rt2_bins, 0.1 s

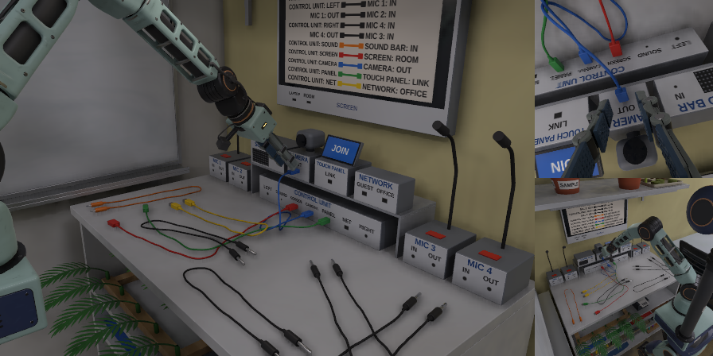R 737 151 980, 69 1 -72, -2 100 0, 36. Base. Camera -4 -707 1309, 59 74 -32, 78 -62 0

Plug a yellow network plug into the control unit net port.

0 116 136 130 121 136 143 188 128 128 128
